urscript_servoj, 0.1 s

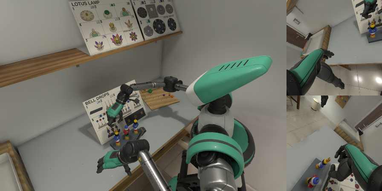R joints 88 31 -72 86 90 -62 -14, 562 10 173, 1 6 -100, 40 91 6, 13, tips 18 27 106, 17 67 107, 6 44 74, -10 40 66, -22 39 59. L joints 51 98 -26 136 81 -71 45, 415 299 231, -1 0 -100, -100 0 1, 96, tips 15 12 123, 21 -106 124, 4 -106 125, -13 -107 122, -28 -104 102. Torso joints 222. Base. Camera 180 654 883, 26 -78 -56, -95 -31 0
servoj([1.5409, 0.5333, -1.2619, 1.5085, 1.5758, -1.0851, -0.2479]) # right
rq_move(219) # right
set_thumb([0.018, 0.027, 0.106]) # right
set_index([0.017, 0.067, 0.107]) # right
set_middle([0.006, 0.044, 0.074]) # right
set_ring([-0.010, 0.040, 0.066]) # right
set_little([-0.022, 0.039, 0.059]) # right
servoj([0.8888, 1.7102, -0.4456, 2.3756, 1.4135, -1.2340, 0.7911]) # left
rq_move(0) # left
set_thumb([0.015, 0.012, 0.123]) # left
set_index([0.021, -0.106, 0.124]) # left
set_middle([0.004, -0.106, 0.125]) # left
set_ring([-0.013, -0.107, 0.122]) # left
set_little([-0.028, -0.104, 0.102]) # left
set_torso([0.222])
set_base([0.000, 0.000, 0.0000])

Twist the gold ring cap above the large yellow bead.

servoj([1.5596, 0.5544, -1.2998, 1.5893, 1.4380, -1.0554, 0.0132]) # right
set_ring([-0.010, 0.040, 0.065]) # right
set_little([-0.021, 0.039, 0.059]) # right
